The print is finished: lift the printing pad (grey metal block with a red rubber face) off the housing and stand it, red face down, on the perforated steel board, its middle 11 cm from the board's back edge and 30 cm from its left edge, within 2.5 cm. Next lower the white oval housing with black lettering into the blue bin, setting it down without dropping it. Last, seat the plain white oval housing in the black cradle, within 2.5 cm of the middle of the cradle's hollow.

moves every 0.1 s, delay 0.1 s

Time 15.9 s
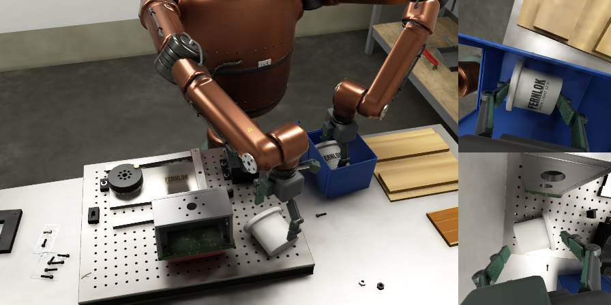C543 R526746457496600506444493583121e468666515 L576769536496599513532514406100e630647570

hold
hold
R499509500 L500502500500500500519
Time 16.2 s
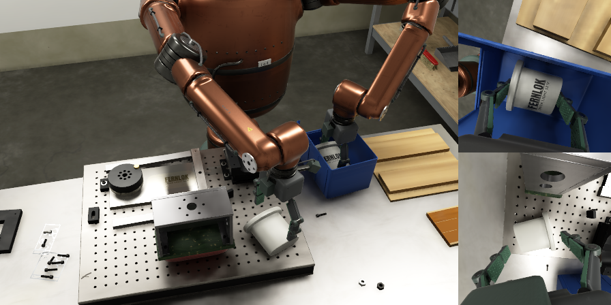C543 R526746457496600506444493583121e468666515 L576770536496599513532514406100e629647570

R499519501 L500499500
R499530502 L501488499
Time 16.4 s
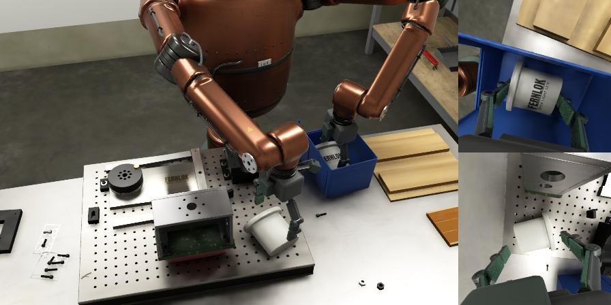C543 R526746457496600506444493583121e468667515 L576770536496599513532514406101e629647570

R499534502 L501473497
R499529502 L502454495
